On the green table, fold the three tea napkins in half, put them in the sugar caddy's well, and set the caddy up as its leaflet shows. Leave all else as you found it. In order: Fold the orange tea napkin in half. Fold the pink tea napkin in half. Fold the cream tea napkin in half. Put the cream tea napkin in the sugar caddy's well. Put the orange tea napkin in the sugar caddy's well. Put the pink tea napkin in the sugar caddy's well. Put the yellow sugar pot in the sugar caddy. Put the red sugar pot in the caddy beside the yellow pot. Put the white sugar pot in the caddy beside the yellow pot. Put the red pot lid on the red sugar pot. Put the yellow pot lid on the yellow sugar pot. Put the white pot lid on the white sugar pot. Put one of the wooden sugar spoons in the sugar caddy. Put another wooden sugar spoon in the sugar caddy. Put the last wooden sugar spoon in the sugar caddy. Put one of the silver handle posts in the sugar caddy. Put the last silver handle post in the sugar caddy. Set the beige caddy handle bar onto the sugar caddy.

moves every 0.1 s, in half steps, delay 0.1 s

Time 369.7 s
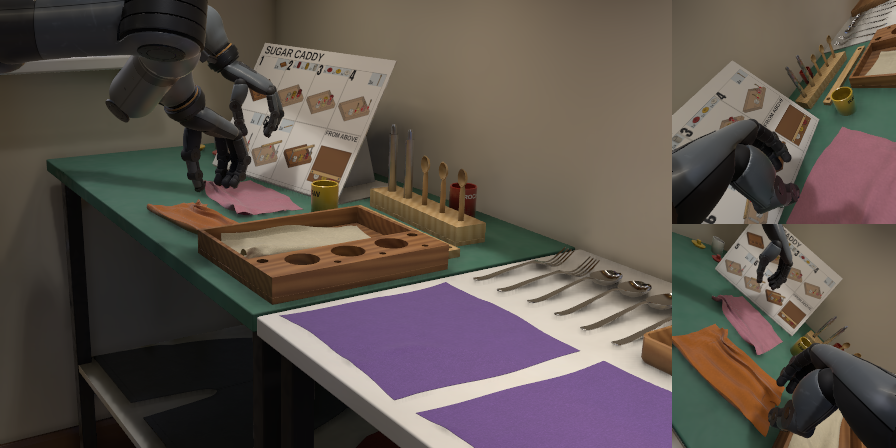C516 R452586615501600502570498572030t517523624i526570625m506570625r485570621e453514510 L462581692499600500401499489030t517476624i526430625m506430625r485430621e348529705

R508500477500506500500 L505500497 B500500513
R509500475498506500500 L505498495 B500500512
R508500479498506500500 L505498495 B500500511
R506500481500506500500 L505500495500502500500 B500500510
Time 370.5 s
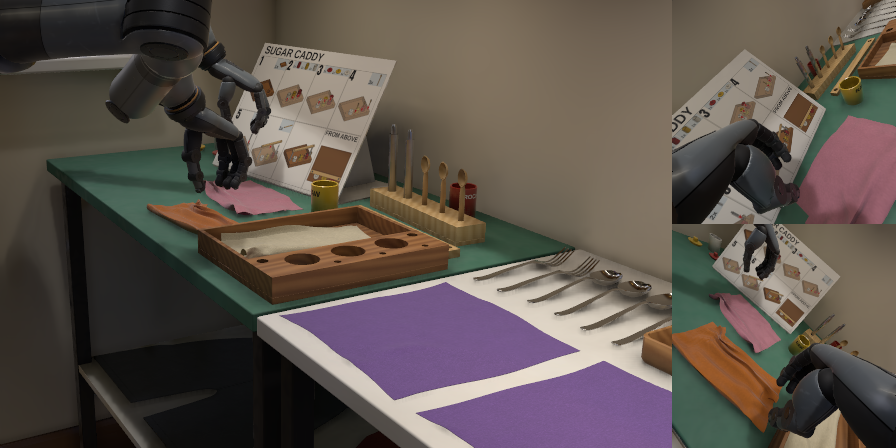C516 R453586613501600501571499571030t517523624i526570625m506570625r485570621e454513509 L455581698499600500401499485030t517476624i526430625m506430625r485430621e341530705

R503498492500502500500 L507498495 B500500502
R501500494 L505500495500502500500
R501500494500502500500 L505500495
R501500496 L503500494
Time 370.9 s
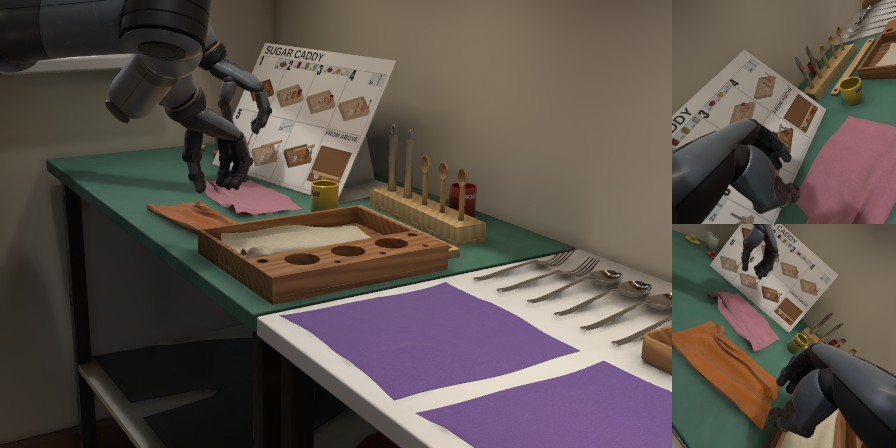C516 R453586612501600501571498570030t517523624i526570625m506570625r485570621e454513508 L456581698499600500401499485030t517476624i526430625m506430625r485430621e342531705

hold
R500500498 L502500498
hold
hold
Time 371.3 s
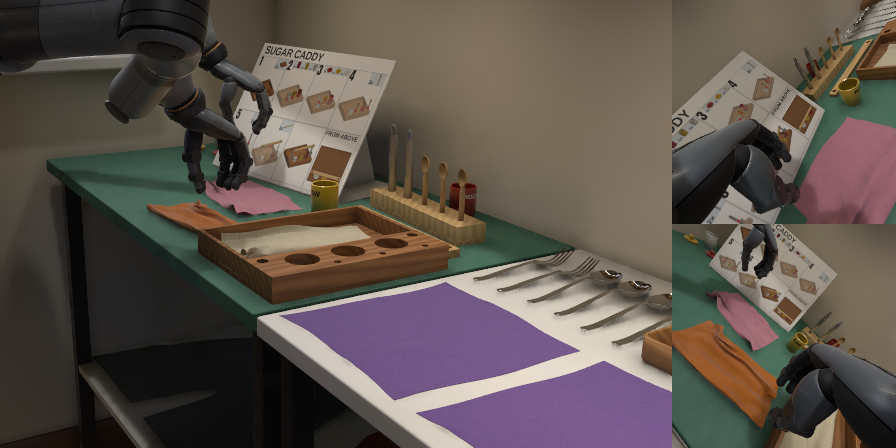C516 R454586612501600501572498570030t517523624i526570625m506570625r485570621e454513508 L457581697499600500401499486030t517476624i526430625m506430625r485430621e343531705

hold
L495502493500498500500m500499500
R500502500 L489504482t500501500i500499500r500499500
R498504502500498500500 L479508468500494500500m500499500
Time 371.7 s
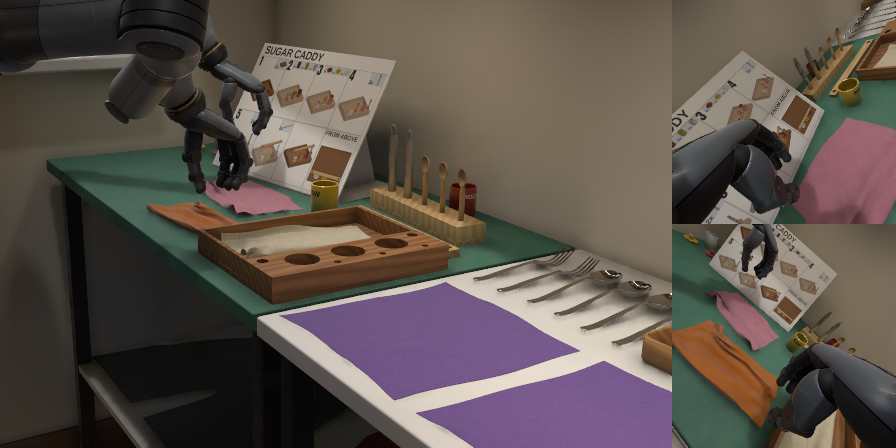C516 R454586612501600501572499570030t517523624i526570625m506570625r485570621e453513507 L456582696499600500401499485030t517476624i526430625m506430625r485430621e343531705

R498506502r500501500 L469510456500492500500t500502500i500498500m500499500r500499500
R498506502500498500500 L465512447500490500500i500499500m500499500r500499500
R498506502 L463512444500490500500t500502500i500499500m500498500r500498500
R499506504500498500500 L464514443500490500500i500499500
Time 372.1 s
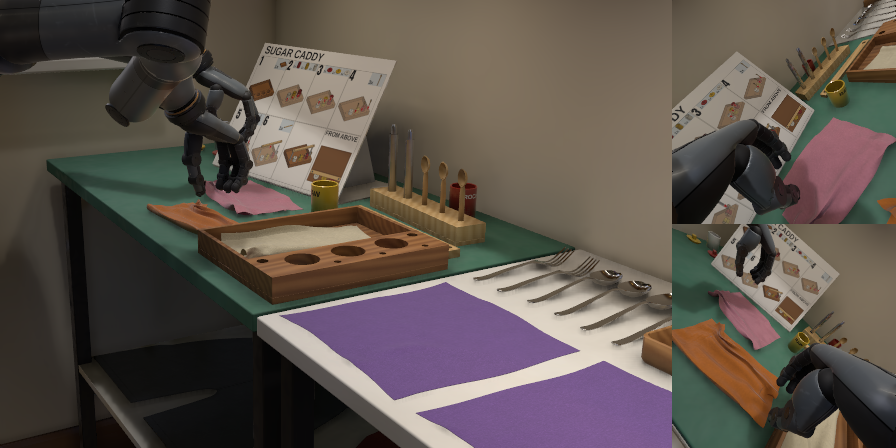C516 R453587612501600501571499570030t517523624i526570625m506570625r485571621e454514508 L451584688499600500402499480033t517478624i526428625m506429625r485428621e339532705

R499508504t500499500i500501500 L464514443500490500500t500502500i500498500m500498500
R498508502500498500500 L464514443500490502500t500501500r500499500
R498506502500498500500 L464514443500490502500t500502500m500499500r500499500
R500506502500498500500 L464514443500490500500i500499500m500499500r500499500
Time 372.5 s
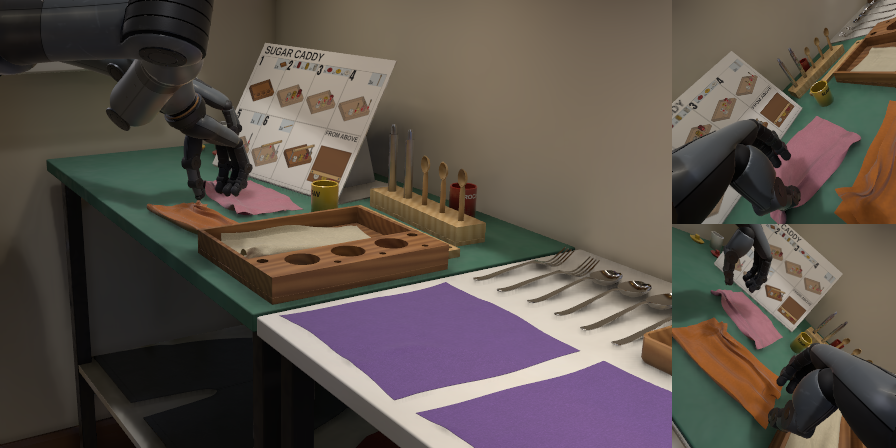C516 R453589613501600501570499571031t517523624i526571625m506570625r485571621e454515508 L443586675499600500404499472037t517480624i526427625m506427625r485427621e335534705

R500508502500498500500m500501500 L463514444500490500500i500499500m500499500r500498500e498514498
R498510502500498500500 L463516444500490502500i500499500m500499500e502514498
R498512502500498500500 L465520445500490502500r500499500
R498520502 L467530449498490502500
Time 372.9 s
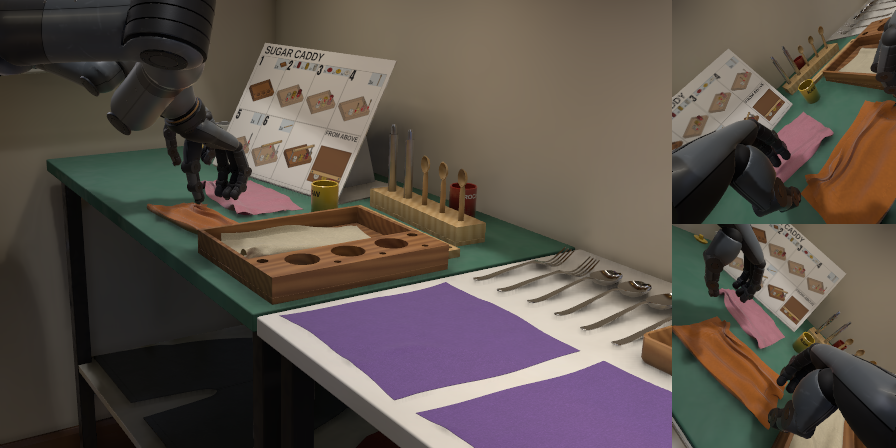C516 R453591613501600501569499573032t517523624i526571625m506571625r485571621e455516509 L434590662499600500407499464039t517481624i526425625m506425625r485425621e335538704

R497528504498498502500 L469538456497492504500
R497532504 L471542458499492504500
R498536502498500502500 L473546460499492504500
R496542501497500504500 L479550470499492504500
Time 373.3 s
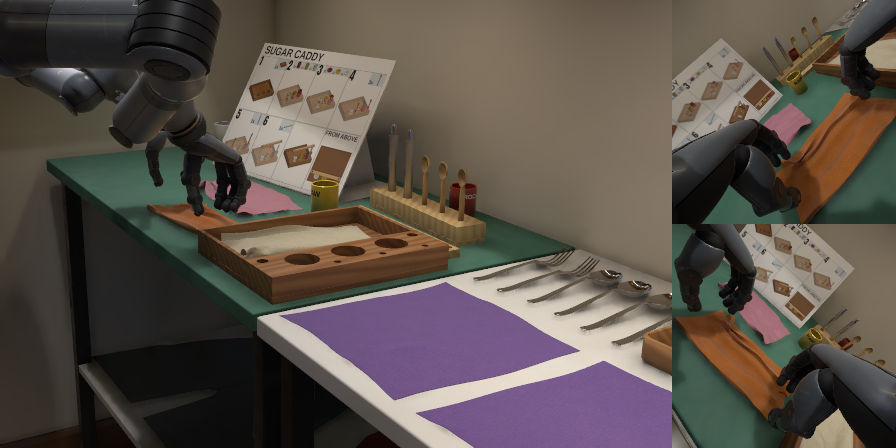C516 R452597614500600500568500573032t517523624i526571625m506571625r485571621e455519511 L427598652497600499410497457040t517481624i526425625m506425625r485425621e337545702

R498544502 L487550481
R500536502e504516511 L493540493
R500526500 L498526500e498506498
L500512500e500496502
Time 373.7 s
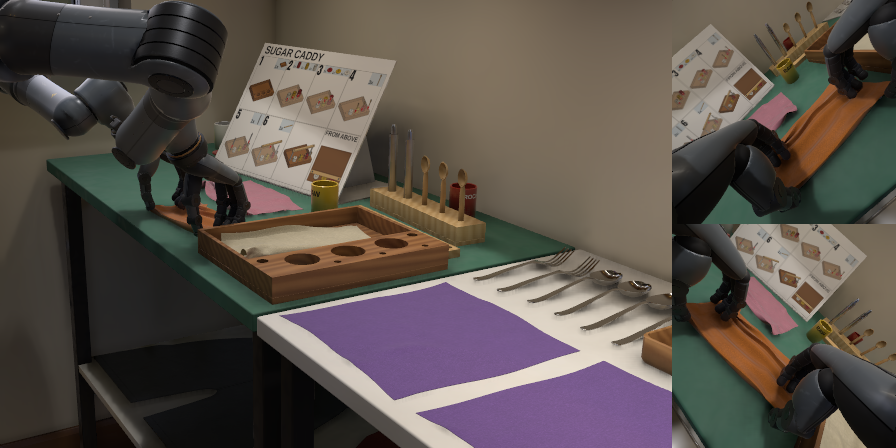C516 R452605614499600498568502573032t517523624i526571625m506571625r485571621e456524513 L425608648496600499411496455040t517481624i526425625m506425625r485425621e337552700

hold
R500500498
L500500500
hold
R500500500
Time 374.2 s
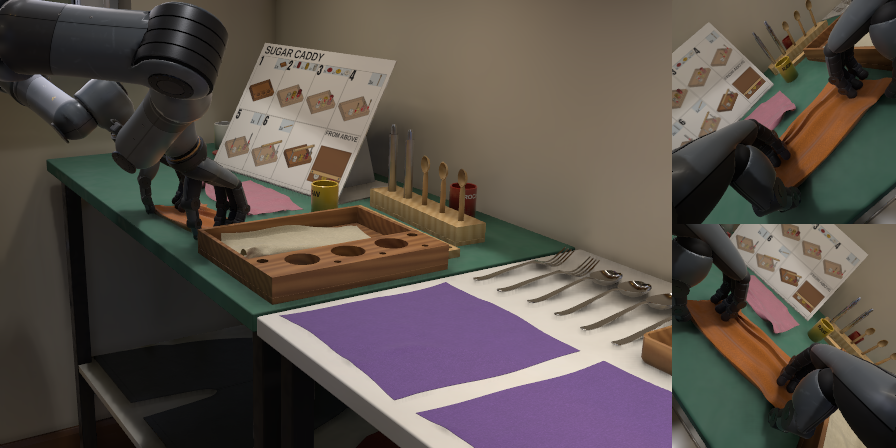C516 R452606614499600499568502573032t517523624i526571625m506571625r485571621e457524514 L425608648496600499411496455040t517481624i526425625m506425625r485425621e337552700

R500502500 L500502500
R500504500 L500504500
R500504500 L500504500
R500504500 L500504500
R500506500 L498506500
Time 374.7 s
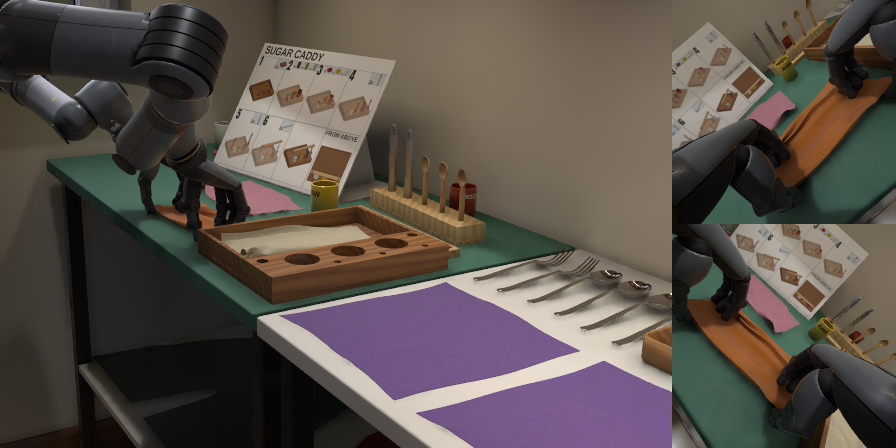C516 R452607614499600499568502573032t517523624i526571625m506571625r485571621e457525514 L425609648496600499411496455039t517481624i526425625m506425625r485425621e337552700

R500506500
Ri500501500 Lm500499500
L500504500
hold
L500506500
hold
Ri500502500 Li500499500
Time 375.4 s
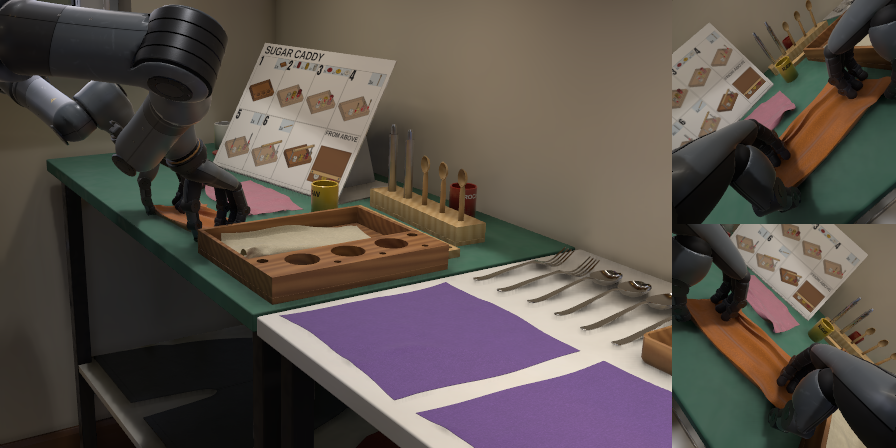C516 R452607614499600499568501573031t517523624i526571624m506571624r485571621e457525514 L425609648497600499411497455040t517481624i526425624m506425625r485425621e337552700

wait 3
L500506500500500500500
Rt500505500i500497500m500496500r500495500 L498506500500500498500t500495500i500504500m500505500r500505500
R498506498i500496500 L496506499
R497506495t500505500m500496500r500495500 L494504497t500495500i500505500m500505500r500505500
R495506493t500504500i500496500m500496500r500495500 L492506497t500495500m500505500r500505500
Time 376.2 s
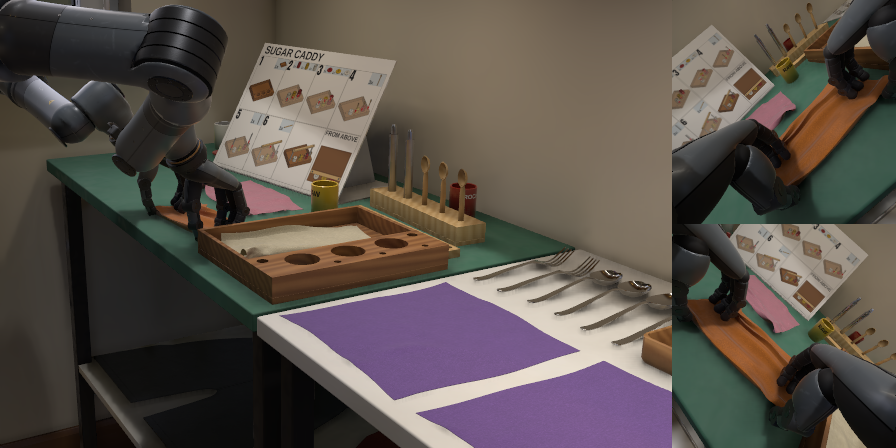C516 R452607614499600499568501573026t517526624i526570624m506568624r486567621e457525514 L425609648499600499411498455034t517478624i526426625m506428625r485428621e336553700

R495506493498500502500t500504500i500496500m500496500r500495500 L492506497t500496500i500505500m500505500r500505500
R495506493t500504500i500495500m500496500r500495500 L492506497t500496500m500505500r500505500
R495508495t500504500i500495500m500496500r500495500 L492506497t500496500i499505500m500505500r500505500
R495508495t500505500i499495500m500496500r500495500 L492506497t500495500i499506500m500505500r500505500
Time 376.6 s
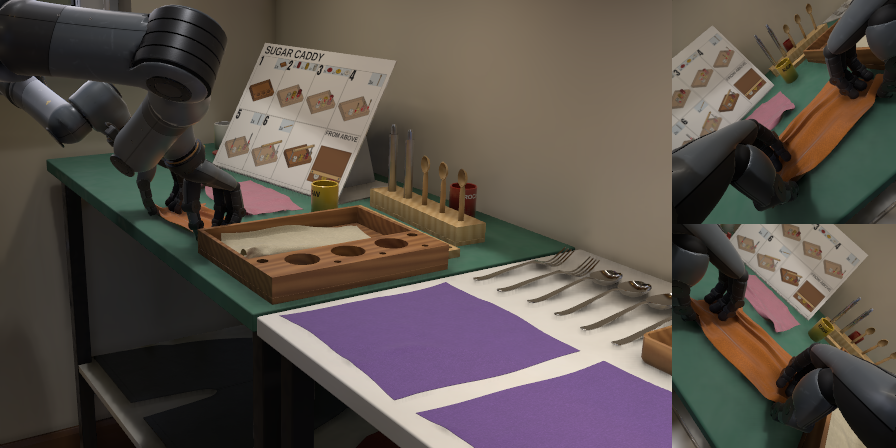C516 R451607613499600499568501573018t517531624i525567625m506564624r486561621e456525513 L424609648499600499411499455025t517473624i526429625m506434625r486434621e336553700

R493508493t500505500i500499500m500496500r500494500 L492506497t500495500m500505500r500505500
R493508493t500505500m500495500r501494500 L492508499t500495500i499507500m500505500r500506500
R495508493t500505500m500495500r501494500 L492508499t500495500i499508499m500505500r500506500
R495508493t500505500m500495500r501494500 L490506498t500495500i500503499m500505500r501506500
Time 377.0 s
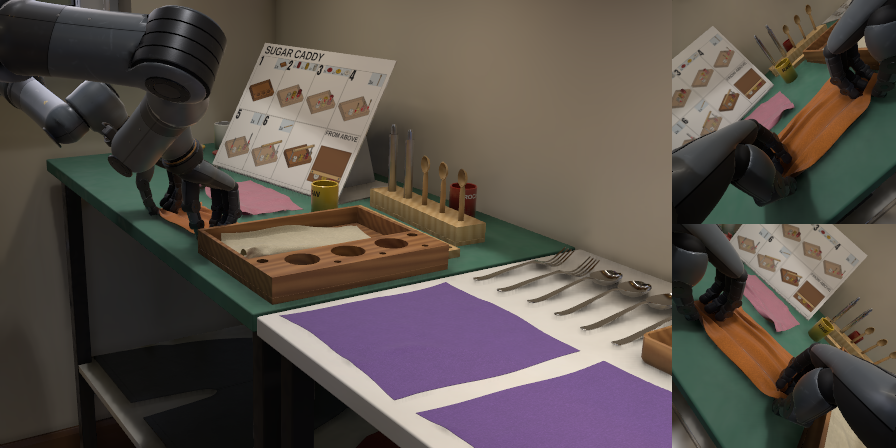C516 R451607613499600499568501573010t517536624i525566625m506559624r487556621e456525513 L423609647499600499411499455016t517468624i525431625m506439625r486440621e335553700

R495506493t500505500m500495500r500495500 L490508498t500495500i500501499m500505500r501506500
R493508493t500505500m500495500 L492506499t500495500m500505500r501506500
Rt500506500m500494500 L492506499t500495500m500506500r501506500
R497508495t501510496i499494498m500496498r500505499 Lt500495500m500506500
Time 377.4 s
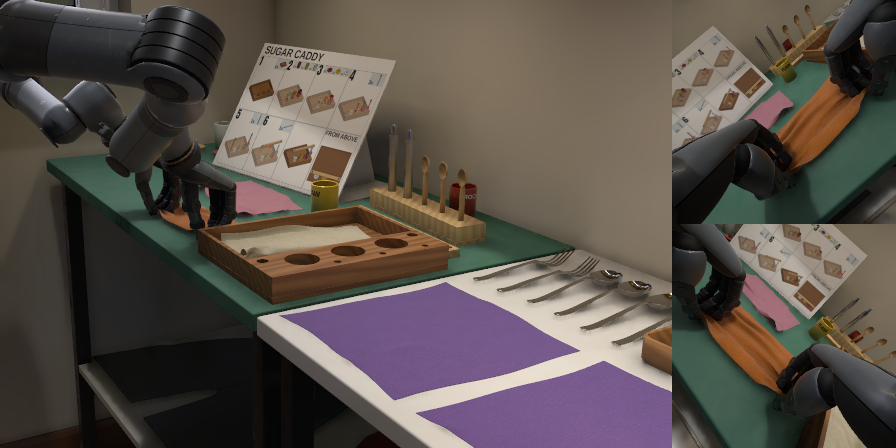C516 R450607612499600499568501573004t517540624i525566625m506555625r487548621e456526512 L421609646499600499411498455006t517461624i525433625m506446625r487448621e335553700

R497508495t503525489i499485496m500491496r500504500 Lt500494500m500502500
R497508495t505537479i498478492m500486493r500502500 Lt501490497i500505499m500504498r500496499
Rt506539477i498478491m500484492 Lt503474489i499514496m500510495r500497499
Rm500484492 L498508500t505463479i498520493m500515493r500498500
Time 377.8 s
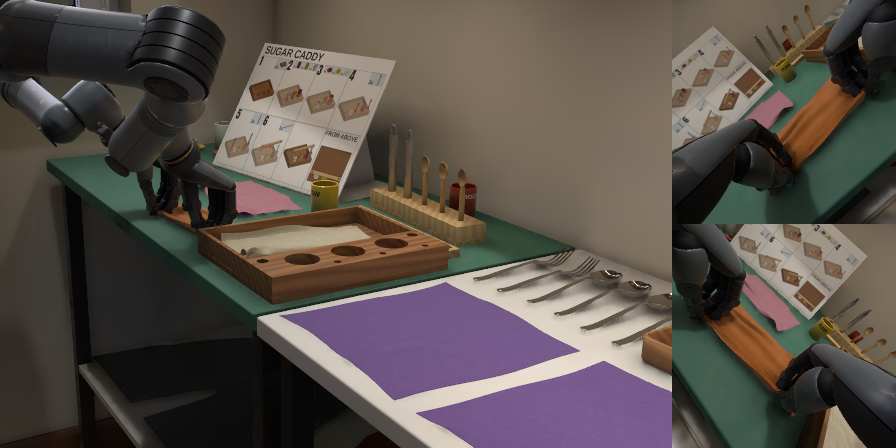C516 R450607612499600499568501574000t517544624i525562624m506556626r487552621e456525512 L421609646499600499411498455002t517459625i525435624m506447626r487451621e335553700

Rt506537478 Lt506461477i499518493m500516492
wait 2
R499504496 L498504502
R501498496 L498498502
R502490498500500502500 L500488502
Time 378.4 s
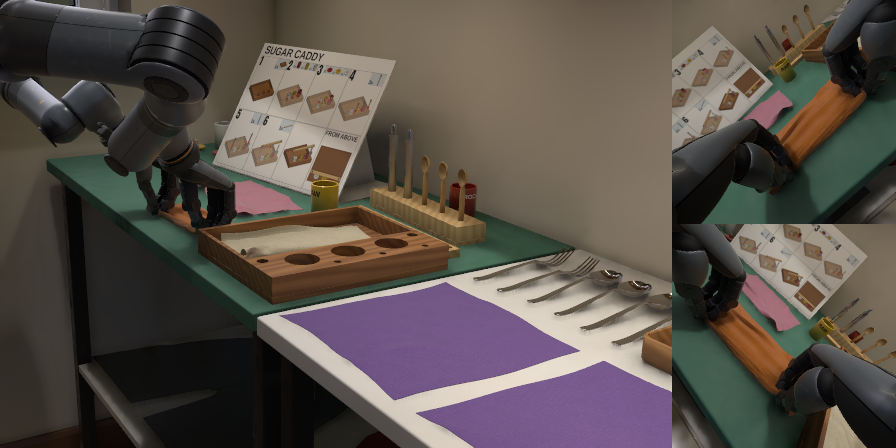C516 R449607612499600499568502574000t517545623i525560624m506557626r487551621e456525512 L421609646498600499411498455000t517456624i525441623m506446626r487449621e335553700

R504480499 L503478505t506463478
R508472501 L507474505
R511470506500500498500 L511472506
R513472508502498498500 L513470508500498498500
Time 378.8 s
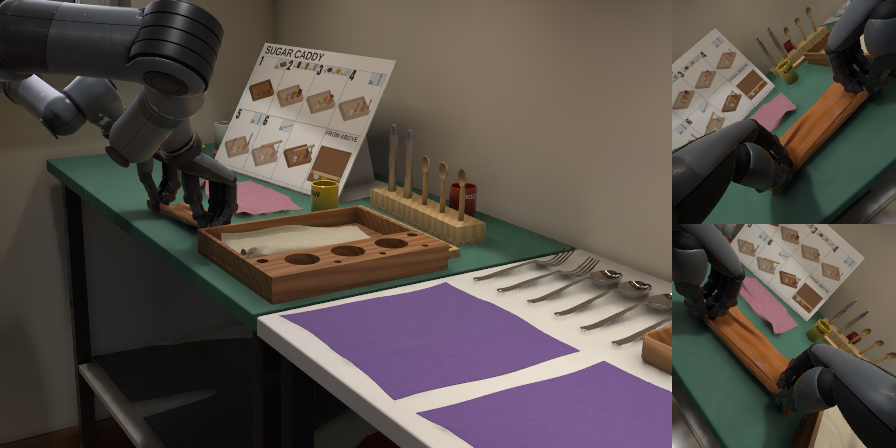C516 R450603612498600499568502574000t517546623i525560624m506557626r487551621e456523511 L422605647498600499411498455000t517455623i525441623m506446626r487449621e335552700

R515474507502498498500 L513472508
R513474506 L511474506
R509476506 L509476506
R507482505502500498500 L507482505
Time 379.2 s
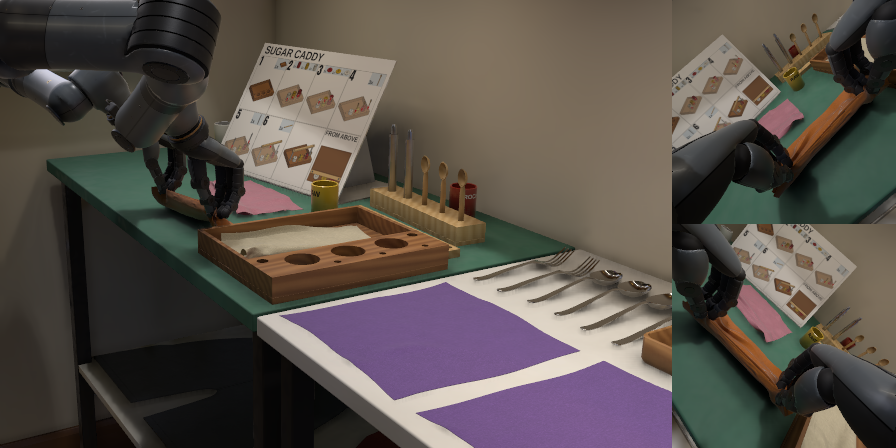C516 R453597613499600500567500574000t517546623i525560624m506557626r487551621e455519510 L424599648499600499411498454000t517455623i525441623m506446626r487449621e337549701

R506490503 L506490503
R502496500 L502496502
hold
L500500500
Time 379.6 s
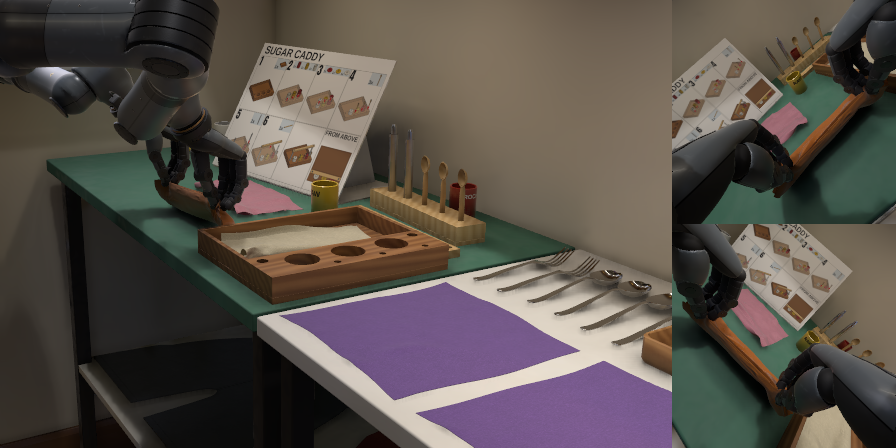C516 R454594614500600501567499574000t517546623i525560624m506557626r487551621e455518510 L426596649498600499411498454000t517455623i525441623m506446626r487449621e338548701

hold
R502500500 L500498500
R502494500500502500500 L506492503500502500500
R504486501500504500500 L511486506500506498500
R508474503500510500500e501478504 L522474512498512498500
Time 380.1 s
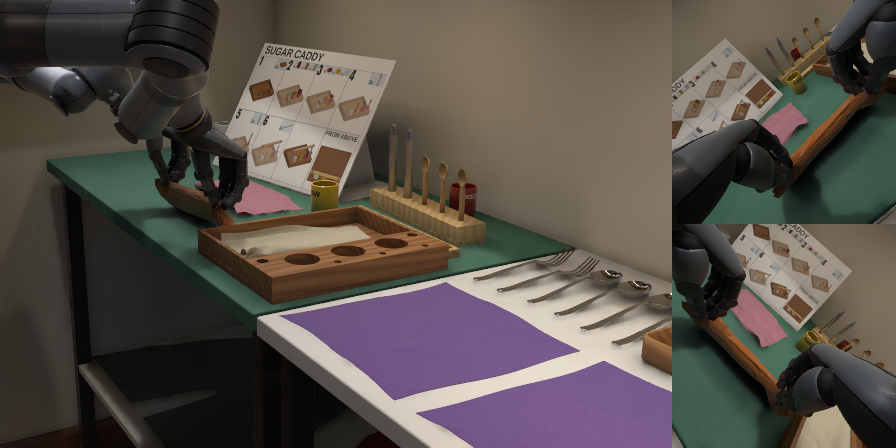C516 R455593614500600501567499574000t517546623i525560624m506557626r487551621e455518510 L426596649499600499411498455000t517455623i525441623m506446626r487449621e338548701

R511464506502514500500 L530462516498516500500
R515458509502516502500 L535456519498518500500
R515456507502518502500 L537456519498520498500e504462509
R511458506502520500500 L540458517498522498500
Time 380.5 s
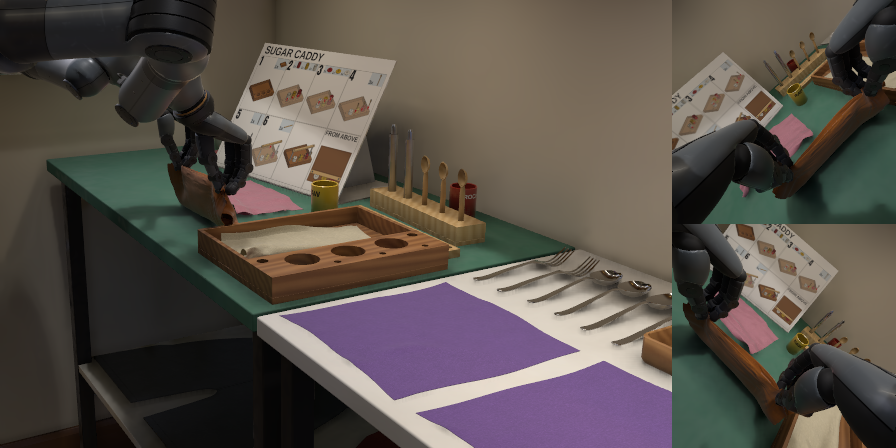C516 R457586616499600502574499567000t516546623i525560623m506557626r487551621e455514511 L432588652499600498407499464000t517455623i525442623m506446626r487449621e338542703

R507464505500520498500 L538462515498522498500
R503472505500524500500 L538470513498524500500
R501478504500526500500 L536476513498528500500
R497484504500528498500 L537480509500530498500
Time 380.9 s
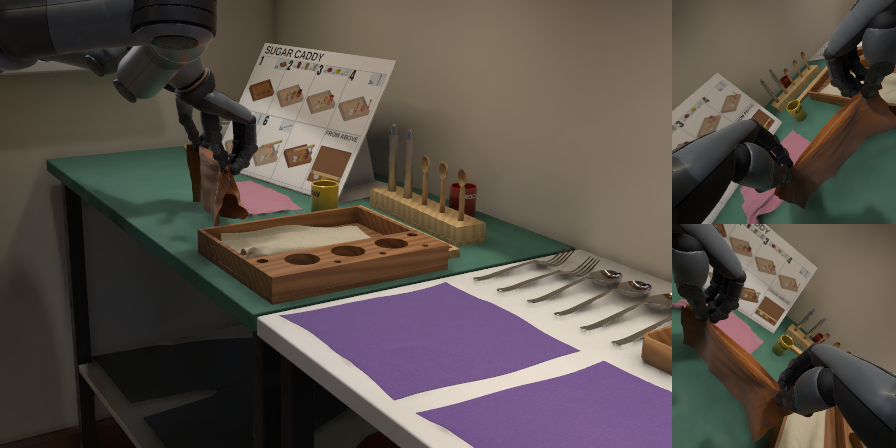C516 R458578617499600503584499554000t516546623i525560623m506557626r487551621e456511514 L441581656499600497402499481000t517455623i525442623m506446626r487449621e341536704

R493486503500530498500 L539486509500530498500
R489488502498532500500e510492536 L537490507500530500500
R491490502498532500500e507488542 L537490509500532500500m500517491
R493490505500530498500 L537490509500532500500
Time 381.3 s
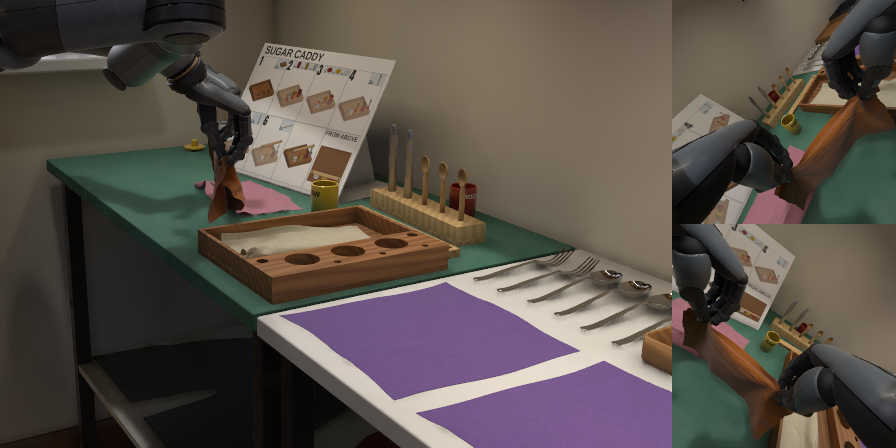C516 R457575617500600504594499534000t516546623i525560623m506556626r487551621e457510520 L449577658499600497400499504000t517455623i525442623m506446626r487449621e345534704

R491490502500530498500 L537488509500530500500
R491488502498530500500 L537486507500530498500
R492490501498528500500 L533488506500528498500
R496494501500520500500 L524492504500520500500
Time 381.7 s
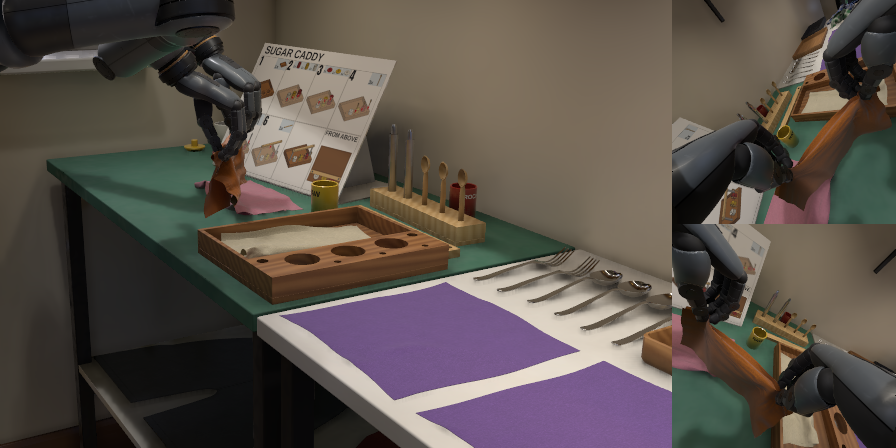C516 R455573618501600503599498511000t516546623i525560623m506556626r487551621e458509528 L457575660498600497404499527000t516455623i525442623m506446626r487449621e351533703

R498496502500514500500 L516494503500514500500
L508498501
R498498500
hold
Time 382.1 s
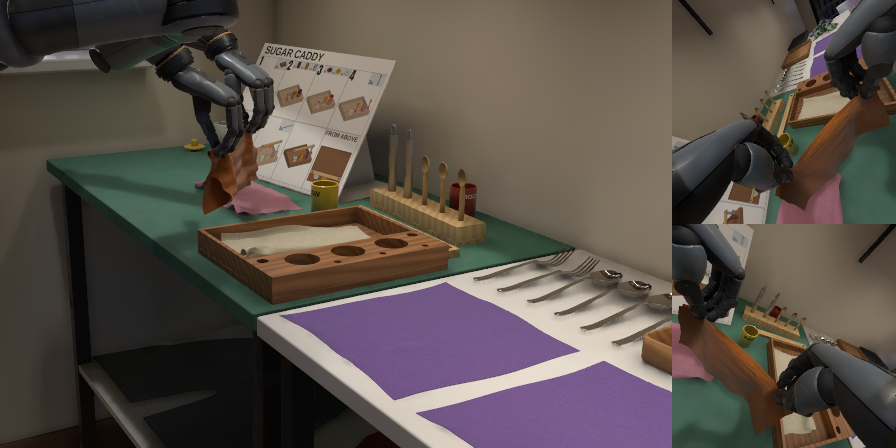C516 R454572618501600503600499500000t516546623i525560623m506556626r487551621e459509532 L461574660498600497407500538000t516455623i525442623m506446626r487449621e355533702

hold
hold
hold
hold
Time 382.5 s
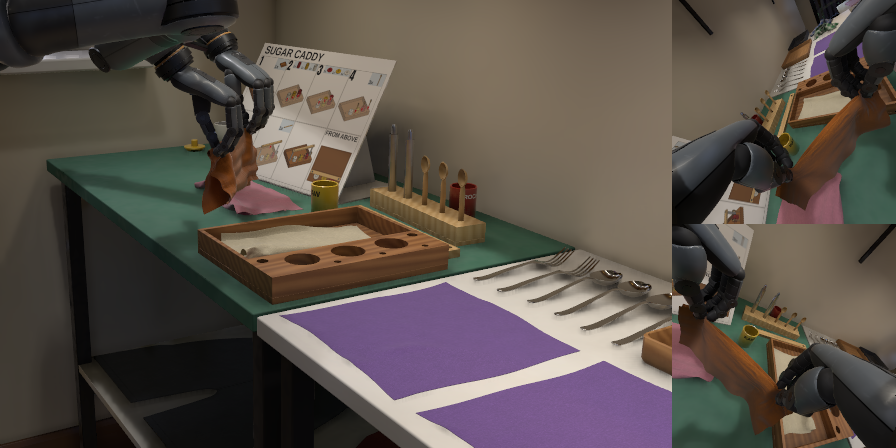C516 R454572618501600503600499500000t516546623i525560623m506556626r487551621e459509532 L461574660498600497407500538000t516455623i525442623m506446626r487449621e355533702

L498500502
hold
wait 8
L500500502
R500500502 L499500504 B500500499
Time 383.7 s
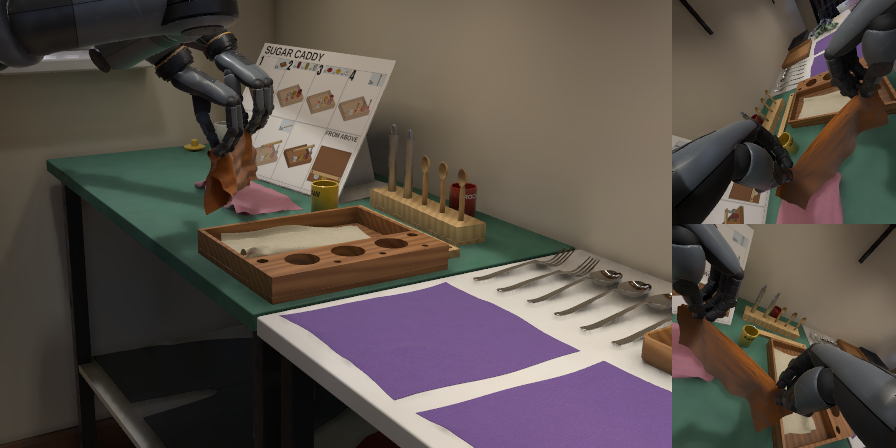C516 R454572618501600503600499500000t516546623i525560623m506556626r487551621e459509532 L461574661498600497407500538000t516455623i525442623m506446626r487449621e355533702

R497500504 L497500504 B500500498
R497500504 L497500504 B500500495
R499498504500498500500 L497500504500498500500 B500500493
R499498504 L495500505 B500500491
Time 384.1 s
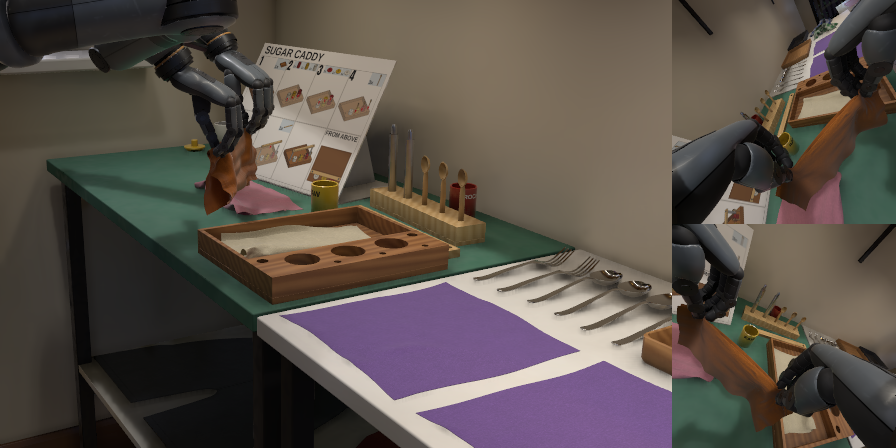C516 R454572618501600503600499500000t516546623i525560623m506556626r487551621e459509532 L461574661498600497408500538000t516455623i525442623m506446626r487449621e355533702

R497500508500498500500 L493500507502498500500 B500500490
R494500511500498500500 L492500513500498500500 B500500489
R493500515500496500500 L489500516500496500500 B500500487
R493500517500494500500 L486498520500496500500e480488507 B500500486
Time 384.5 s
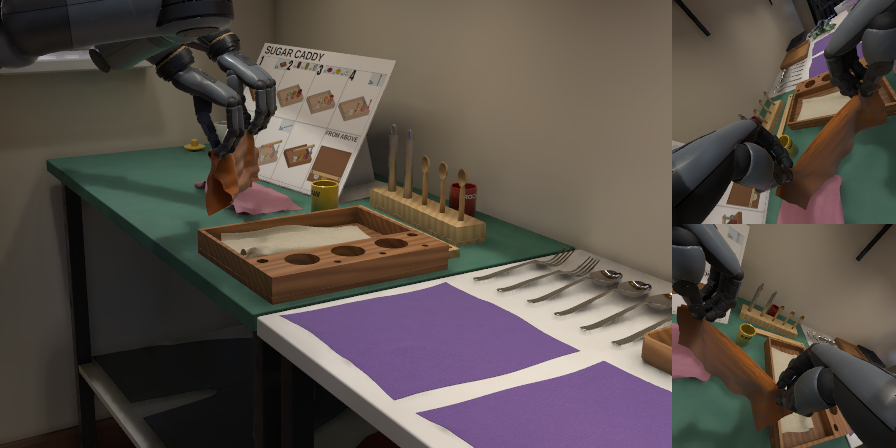C516 R455572617501600503600499498000t516546623i525560623m506556626r487551621e458509530 L462574659498600497408499539000t516455623i525442623m506446626r487449621e357533702

R492500519500494500500 L484498519500496500500 B500500485
R492500521500494500500 L484498521500494500500 B500500484
R490500523500494500500 L481500525500494500500 B500500482
R489500524502494500500e500496520 L480500529500494500500 B500500481
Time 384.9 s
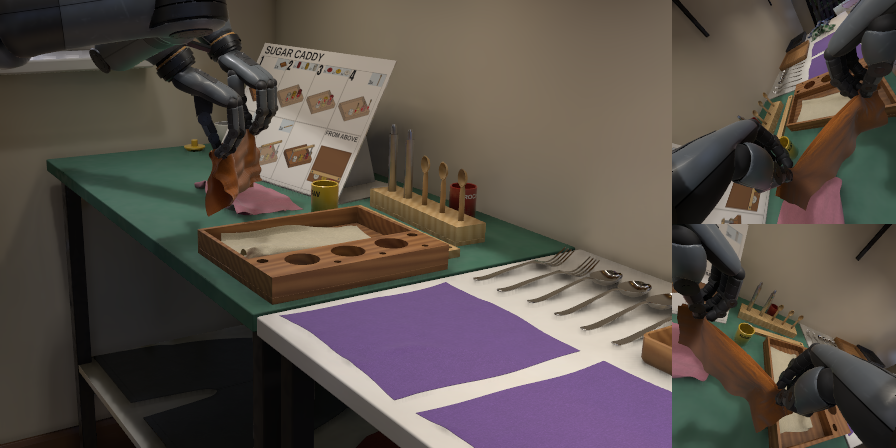C516 R455572616501600503600499498000t516546623i525560623m506556626r487551621e456509529 L463574658498600497408499539000t516455623i525442623m506446626r487449621e358531703

R489500526502494500500 L478500529500494500500 B500500480
R489500528500492500500 L478500531500492500500 B500500479
R488500530500492498500 L476502532500492500500 B500500478
R488498532500492498500 L475500536500492500500 B500500478
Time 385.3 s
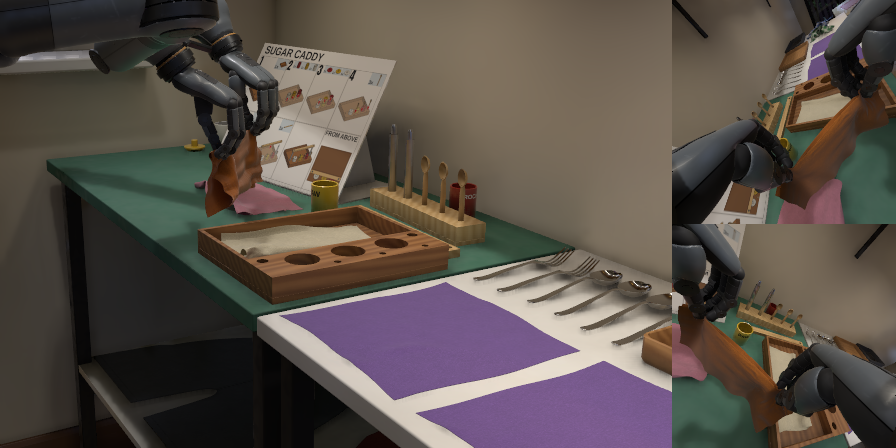C516 R455572615501600503600499497000t516546623i525560623m506556626r487551621e453509527 L463574657498600497408500540000t516455623i525442623m506446626r487449621e359529704

R488498534500492500500 L473500538500492500500 B500500478
R485500536500490500500 L473498538500492500500 B500500477
R486500534500490500500 L473500538500492500500 B500500476
R486500534500490500500e499494530 L473500538500490500500 B500500475
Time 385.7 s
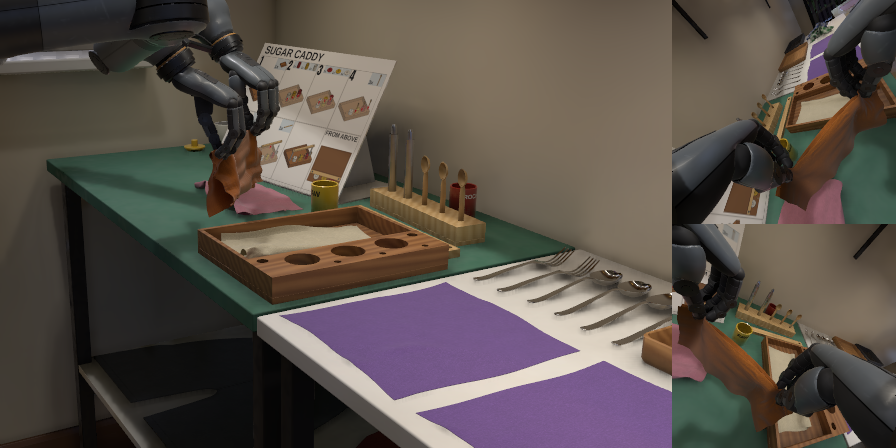C516 R455572615502600503600498497000t516546623i525560623m506556626r487551621e451510526 L463574657499600497409500541000t516455623i525442623m506446626r487449621e359525704

R487500536502492500500 L473500538502490500500 B500500475
R485500538502492500500 L470500541502490502500 B500500475
R485498538500490500500 L470500541500490502500 B500500476
R485500540500488500500 L470500541500490500500 B500500476
